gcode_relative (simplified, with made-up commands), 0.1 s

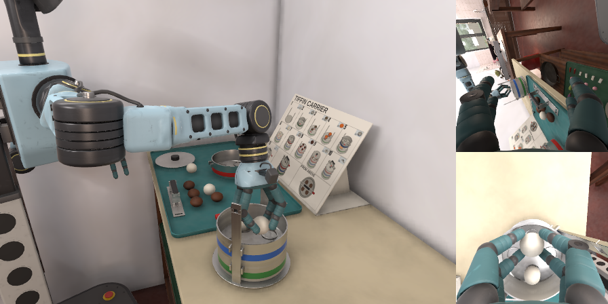R 327 -570 134, -9 -28 -96, -95 31 0, 20, tips 18 -18 131, 19 18 130, -19 18 131, -19 -19 130. L 218 5 107, -20 -88 -42, 27 36 -89, 112, tips 19 66 131, 19 -66 131, -19 -66 131, -19 66 131. Base. Camera -61 -971 523, 56 74 -38, 79 -61 -1

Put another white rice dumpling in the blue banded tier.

T1 G91 G1 X0.2 Y0.2 Z-3.9 A0.0 B0.0 C0.0 S17.6
